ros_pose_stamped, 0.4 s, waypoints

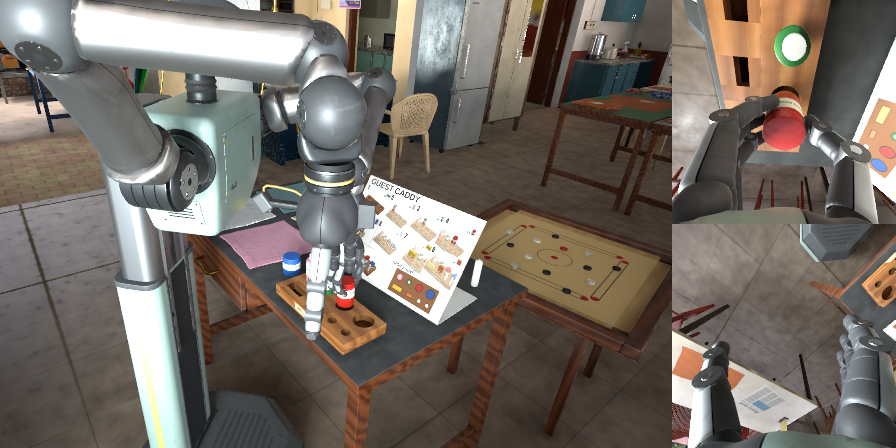R 410 -435 1220, 0 0 -100, 0 100 0, 126, tips 0 -75 145, 23 74 147, 0 74 147, -23 74 147. L 381 49 900, 1 0 -100, 68 73 0, 41, tips 0 31 145, 23 -14 146, 0 -28 146, -23 -21 147. Base. Camera 493 -925 1565, -13 88 -45, 99 17 4
right_pose: {position: {x: 0.4101, y: -0.4355, z: 1.2195}, orientation: {x: 0.000, y: -1.000, z: -0.001, w: 0.001}}
right_gripper: {position: 0.1261}
right_thumb: {thumb_x: 0.0000, thumb_y: -0.0753, thumb_z: 0.1451}
right_index: {index_x: 0.0230, index_y: 0.0736, index_z: 0.1467}
right_middle: {middle_x: 0.0000, middle_y: 0.0736, middle_z: 0.1467}
right_ring: {ring_x: -0.0230, ring_y: 0.0736, ring_z: 0.1467}
left_pose: {position: {x: 0.3813, y: 0.0489, z: 0.9005}, orientation: {x: 0.365, y: 0.931, z: 0.000, w: 0.005}}
left_gripper: {position: 0.0414}
left_thumb: {thumb_x: 0.0000, thumb_y: 0.0306, thumb_z: 0.1447}
left_index: {index_x: 0.0230, index_y: -0.0141, index_z: 0.1463}
left_middle: {middle_x: 0.0000, middle_y: -0.0285, middle_z: 0.1464}
left_ring: {ring_x: -0.0230, ring_y: -0.0205, ring_z: 0.1465}
base: {forward: 0.0000, left: 0.0000, turn_left: 0.000}

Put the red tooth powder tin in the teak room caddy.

right_pose: {position: {x: 0.4099, y: -0.4357, z: 1.2195}, orientation: {x: 0.000, y: -1.000, z: -0.001, w: 0.001}}
left_pose: {position: {x: 0.3805, y: 0.0503, z: 0.8995}, orientation: {x: 0.365, y: 0.931, z: -0.001, w: 0.005}}
left_gripper: {position: 0.0269}
left_thumb: {thumb_x: 0.0000, thumb_y: 0.0178, thumb_z: 0.1417}
left_index: {index_x: 0.0230, index_y: -0.0085, index_z: 0.1444}
left_middle: {middle_x: 0.0000, middle_y: -0.0207, middle_z: 0.1446}
left_ring: {ring_x: -0.0230, ring_y: -0.0138, ring_z: 0.1445}
